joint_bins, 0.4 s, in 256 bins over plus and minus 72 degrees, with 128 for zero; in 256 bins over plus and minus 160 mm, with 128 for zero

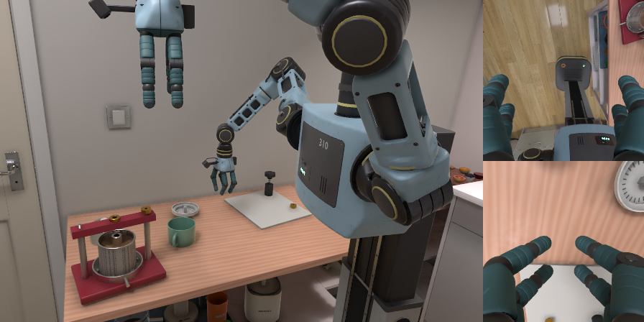R joints 30 124 -77 116 105 -42 58, 215 -546 952, 1 0 -100, 35 -94 0, 24, tips 19 -20 131, 19 20 131, -19 20 131, -19 -20 131. L joints 153 10 -134 57 -27 109 -58, 456 122 1415, 0 0 -100, 0 -100 0, 112, tips 19 66 131, 19 -66 131, -19 -66 131, -19 66 131. Torso joints 792. Base. Camera 472 667 1490, -25 -91 -32, -97 24 5

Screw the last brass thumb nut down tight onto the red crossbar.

143 136 89 120 140 143 75 56 128 128 128 128 128 128 128 128 128 128 128 128 128 128 128 128 128 128 128 255 128 128 128 128 128 128 128 128 128 128 128 128 128 128 128 128
